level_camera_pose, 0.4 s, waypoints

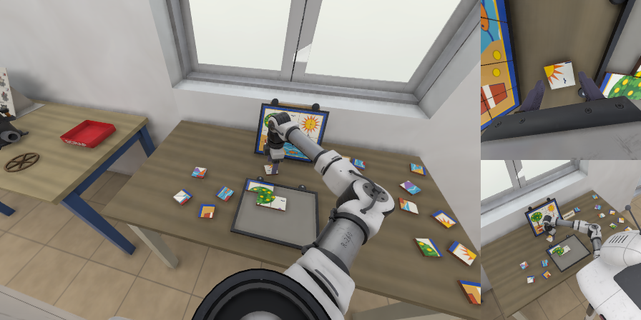R 140 594 558, 0 100 0, 11 0 -99, 66. Base. Camera 633, 0 71 70, 100 0 0
R535649390500600500511500401066 B500500500

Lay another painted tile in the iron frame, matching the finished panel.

R535654390500600500511500401066
